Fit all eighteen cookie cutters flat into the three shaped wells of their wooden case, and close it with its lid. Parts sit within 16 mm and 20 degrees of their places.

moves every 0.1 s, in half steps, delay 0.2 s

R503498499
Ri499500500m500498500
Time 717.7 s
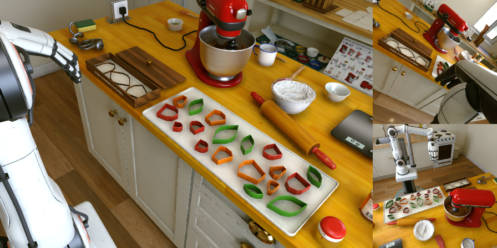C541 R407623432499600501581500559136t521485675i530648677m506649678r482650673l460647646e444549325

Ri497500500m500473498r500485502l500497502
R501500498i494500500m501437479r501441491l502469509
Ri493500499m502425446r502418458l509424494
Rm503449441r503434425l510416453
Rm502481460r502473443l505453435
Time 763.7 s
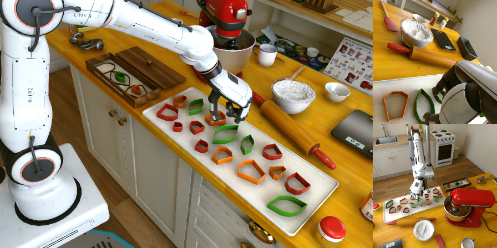C541 R544661445498600501600502494029t521531676i522602678m509561605r486557594l469556585e434552391

R539524468498508495500
R519516486
R507508494
hold
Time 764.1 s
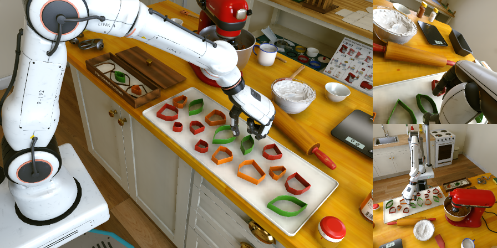C541 R558666434499600501599502486029t521531676i522602678m509561605r486557594l469556585e444555393

hold
hold
hold
hold
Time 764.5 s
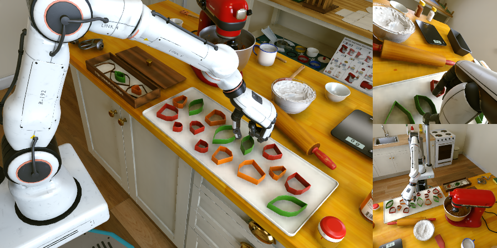C541 R560667434500600500599500486029t521531676i522602678m509561605r486557594l469556585e445556393

R496498500
hold
R497498501
hold
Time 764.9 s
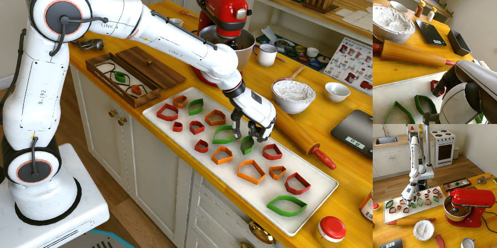C541 R559667434500600500599500486029t521531676i522602678m509561605r486557594l469556585e445556393

hold
R499502497
R499506497
R498512499
R498516499
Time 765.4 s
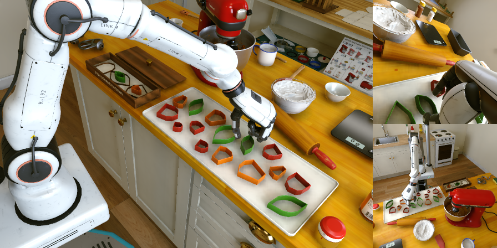C541 R559667434500600500599500486029t521531676i522602678m509561605r486557594l469556585e445556393

R498520499
R499518497
R499512497
R498506499
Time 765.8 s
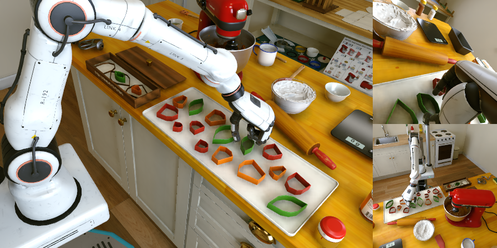C541 R559671434500600500599500486029t521531676i522602678m509561605r486557594l469556585e446556394

R498502499
hold
hold
Rt500504500i499495500
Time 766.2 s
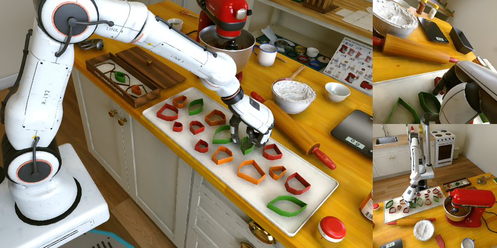C541 R559673434500600500599500486029t521531676i522602678m509561605r486557594l469556585e447557394

hold
Ri500495500
Rt500503501i500494500
hold
Rt500501500i500498500
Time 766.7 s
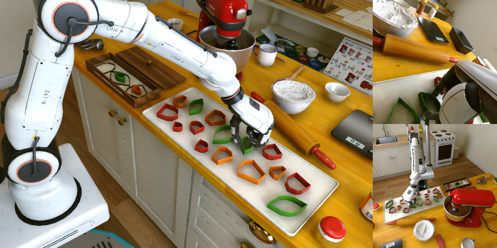C541 R559673434500600500599500486023t521535676i521597678m509561605r486557594l469556585e447557394

Rt501504498i501495498m500500498r500500497l501500498
Rt501505498i501494498m500500495r500500496l501501496
R498496499t500508499i500493499r500500496
R498490499m500500495r500500496l501501496
R498478499m500500496r500500496l500501497
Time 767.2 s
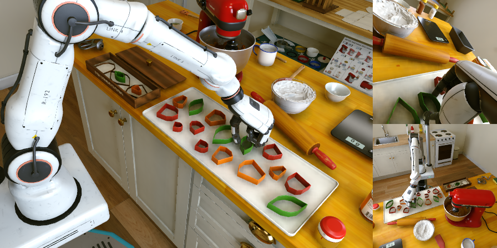C541 R559673434500600500599500486021t522535676i522595678m509562601r486557590l470556582e447557394

R498460499i501493498m500500496r500501496l500501497
R489448506502498501500m500500496r500501496l500501497
R473444519502494501500
R448454538500486500500t501506499m500501497r500501497l500501497
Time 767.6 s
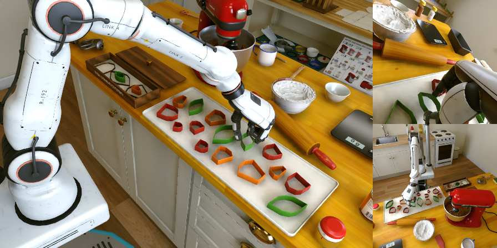C541 R559667434500600500599500486021t521536677i521595678m509562596r486558585l470558577e445556393

R426468557500480500500
R409484567499476502500m500501498r499502498
R402494573499474502500
R399498576501472503500
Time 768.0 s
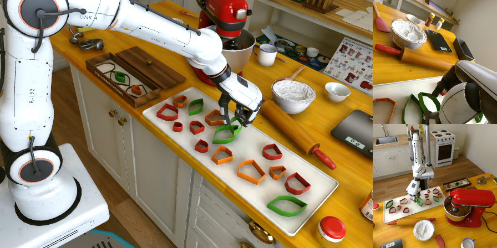C541 R546659444501600500600499497021t522536677i521595678m510563592r486559582l469559574e435552390

R398500578501472503500
R396500577501472503500
R397500575501472503500
R399500576501472503500
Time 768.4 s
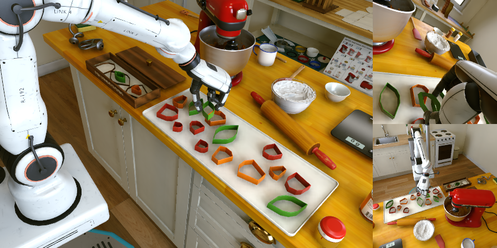C541 R524659460501600499598499518022t522536677i521595678m510563591r485560581l469559574e425550387

R398500578502472505500
R399502576502472505500
R399502576501472503500
R399500576501472503500
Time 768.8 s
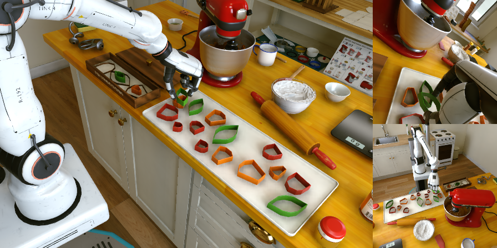C541 R502659477501600499593499538022t522536677i521595678m510563591r485560581l469559574e420550385

R399500576502472505500
R399500576502472505500
R398500578503472503500t500507498
R399502576501472503500
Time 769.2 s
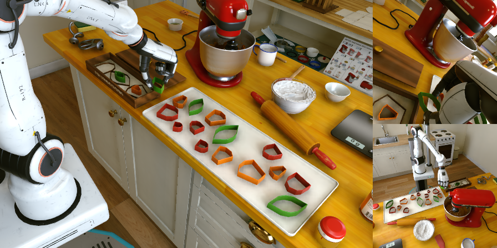C541 R479659493501600499583499556022t522536677i521595678m510563591r485560581l469559574e419550386

R401504577501472503500
R402508573503474503500
R405514570503474503500
R423520558503478503500
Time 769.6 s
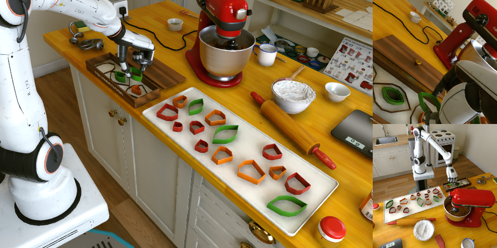C541 R457659510502600499569499572022t521536676i521595678m510563591r485560581l469559574e419550392

R445522541503484503500
R470516522503492503500
R488508508501496503500
R497504501
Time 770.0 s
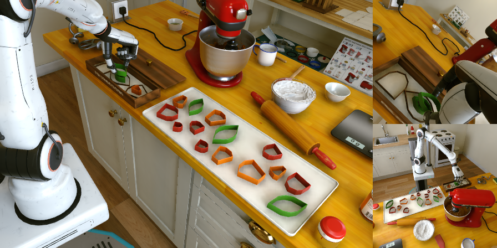C541 R442663521501600499559500581022t521536676i521595678m510563591r485560581l469559574e418552400

hold
hold
hold
hold
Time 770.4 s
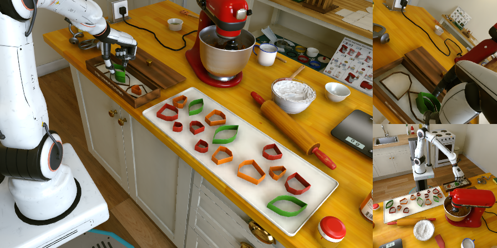C541 R441664522501600500558500582022t521536676i521595678m510563591r485560581l469559574e418552402

hold
R501498496
hold
hold
R501498498
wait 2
R501498498
R502498501501502498500
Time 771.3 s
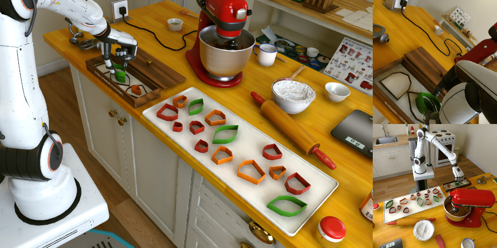C541 R441664522500600500558500582022t521536676i521595678m510563591r485560581l469559574e418552401

R502500501
R501504498499500497500
R501510498
R501514498
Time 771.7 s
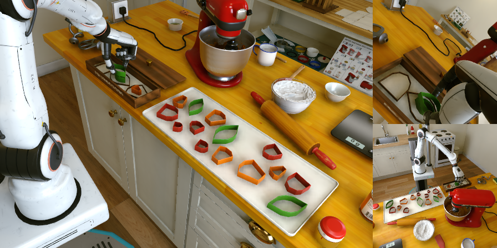C541 R442665522501600500559499581022t521536676i521595678m510563591r485560581l469559574e418553402

R499520497
R499522497
R499522497
R501518498
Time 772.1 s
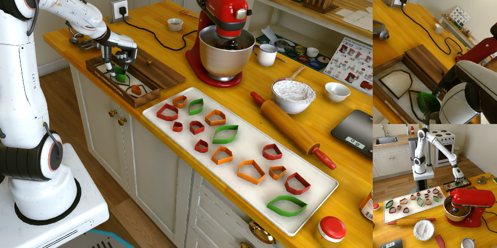C541 R441668522502600499558500581022t521536676i521595678m510563591r485560581l469559574e418553404

R501512498502500501500
hold
R501500498
hold
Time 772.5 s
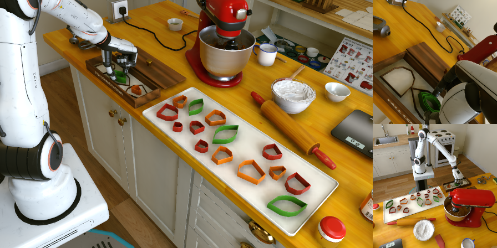C541 R441672522502600500558499581021t521536676i521595678m510563591r485560581l469559574e418554406

hold
Rt500505499i501495499
R501502498t500502500i500498500
R501500498t500499500i500501500
R499496497t500499500i500501500
R499486497t500498500i500502500
R501472498t500498500i500502500
R504456495t500496500i500504500
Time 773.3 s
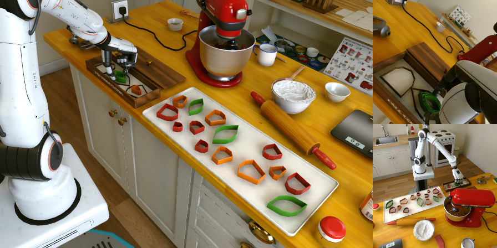C541 R441672522502600500558499581024t521534676i521596678m510563591r485560581l469559574e418554406

R510450487500498500500t500498500i500505500m500499506r500499503l501498503
R526458467500494500500m499500508r501496505l500499504
R543472446499492502500m499500509r500498508l500500505
R560484425499488502500m500500503l500500504
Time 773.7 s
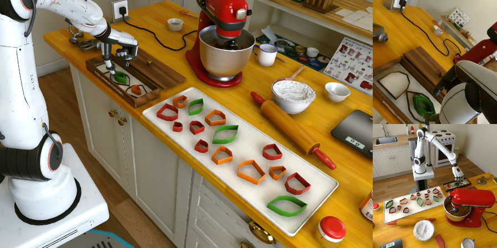C541 R443663521502600500557499582029t521531676i521601678m510562595r486559583l469558576e418552401

R571492414499486502500m500500503r500501505
R567496417499488502500m500500503r500500503l500500502
R563498424500490500500r500500503l500500502
R559500429498490499500m500500503
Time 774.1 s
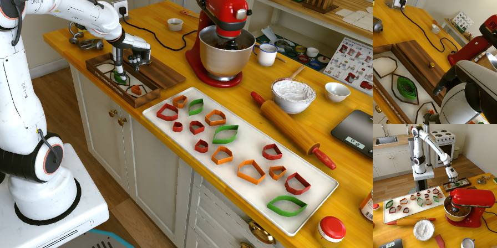C541 R457660504501600500550499587030t521531676i521603678m509562602r486557591l469558581e418550387

R556500430498488499500l501499501
R554498433497488501500l501499501
R555498432497490501500
R558498430500490500500l501499501
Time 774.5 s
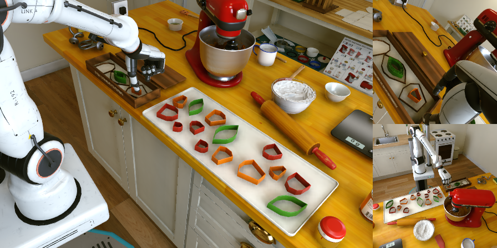C541 R469660489501600501542499591030t521531676i521603678m509562605r486557593l469557583e415549378

R559500429500488500500
R563502422497486501500l500499501
R571506414497486501500l500499501
R571514412498486499500
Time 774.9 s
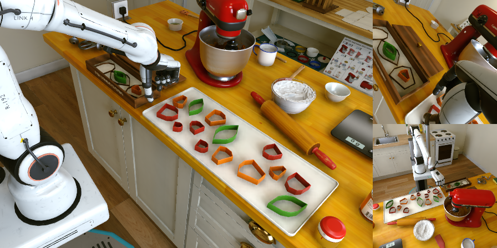C541 R482660474500600501534499594030t521531676i521603678m509562605r486557594l470556584e413550375

R568522415498486499500
R556528430496490500500
R539528451496492500500
R521522474
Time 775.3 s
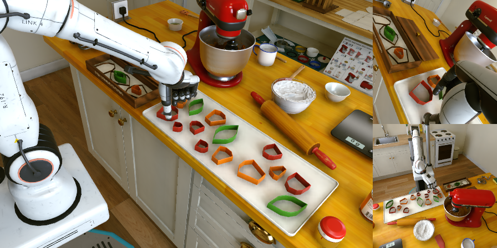C541 R498663457500600502524498597030t521531676i521603678m509562605r486557594l470555585e415549379

R507514488
R500506496
hold
hold
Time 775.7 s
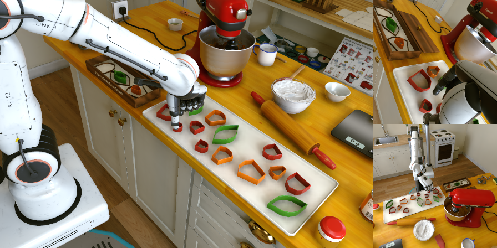C541 R502667452500600500522500598030t521531676i521603678m509562605r486557594l470555585e421550381

hold
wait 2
R500500500
hold
hold
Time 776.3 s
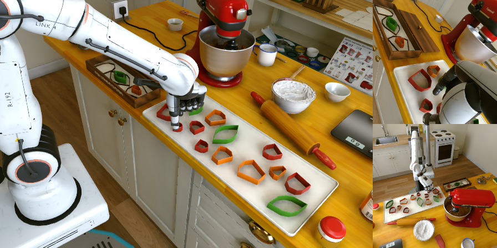C541 R502668452500600500522500598030t521531676i521603678m509562605r486557594l470555585e421550381

Ri500499500
Rt500504500i500494500
hold
Rt500504500i500494499
R498498499t500503500
R498498499503500499500t500499500i500498500
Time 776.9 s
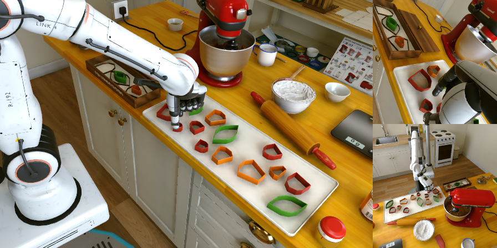C541 R502668452500600500522500598024t521534676i522599678m509562605r486557594l470555585e421550381

R498500499t500503499i500496499m500500498r500500498l501501498
R500502500t500499500i500501500m500500501r500500501l501500500
R500506500t500504500i500498500m500500499r500500499l500500499
R500512500t500505500i500497500m500500496r500500496l500500496
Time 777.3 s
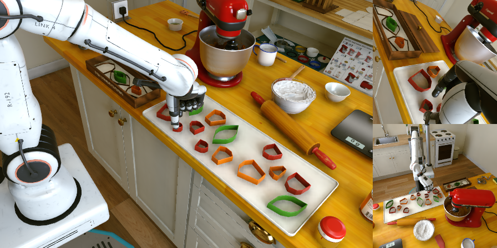C541 R502668452501600501522499598021t521536676i522595678m509562604r486557593l470555584e421550381

R499518497i500495499l501501496
R499520497t500499500i499501500m500500503r500500502l501500502
R499520497t500497501i499503501m500500503r500500503l500500503
R500514500m499500503r500500503
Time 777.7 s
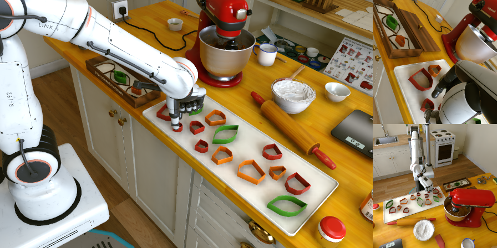C541 R502671452501600501522499598014t521541676i522592677m509562601r486557590l470556580e422550382

R500508500m499500502l500500502
hold
hold
hold
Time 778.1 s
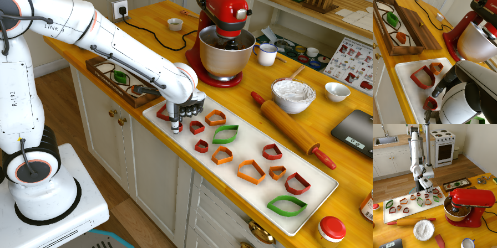C541 R502674452501600501522499598019t521538677i521595678m509561605r486557593l470556584e424550383

Rt500507500i500494500m500501500
hold
Rt500506500i501494500
Rt500501499i500498499
Rt500504498i500495498m500500499r500501499l501500499
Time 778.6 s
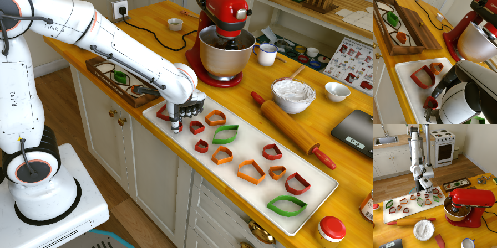C541 R502674452501600501522499598012t521543677i522591678m509562605r486557593l470556585e424550383

Rt500507498i500493498m500499495r500500496l501500496
R498496499r500500496
R498490499t501507499m500500495r500500496l501500496
R498478499m500500495r500500496l501501496
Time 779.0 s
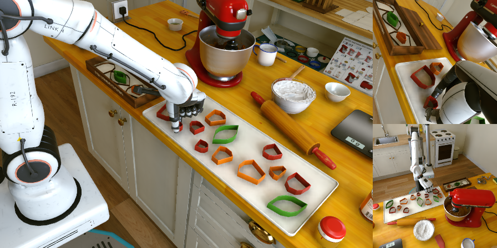C541 R502674452501600501522499598010t521544676i522589678m509562604r486557592l470556583e424550383

R498462499500498500500r500501496
R492450510500496500500m500500496r500501496l500501497
R479446526500492500500m500500496r499501497l500501497
R460452547500486500500
